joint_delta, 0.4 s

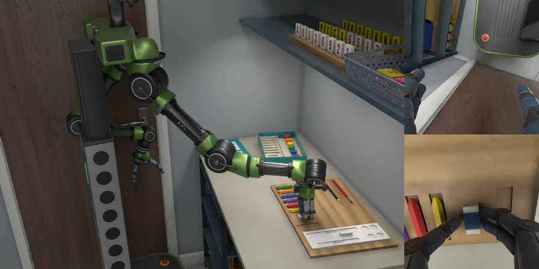R joints 38 39 53 38 -109 71, 574 -530 883, 0 0 -100, -20 -98 0, 30, tips 0 -24 145, 12 23 147, -12 23 147. L joints 1 -48 125 0 -104 -1, 128 221 768, 21 0 -98, -98 0 -21, 126, tips 0 75 145, 12 -74 147, -12 -74 147. Torso joints 652. Base. Camera -239 -1712 1857, 30 86 -41, 94 -35 -4

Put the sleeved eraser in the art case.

R500500501500500500489t500506500i500493500m500492500 B500500500
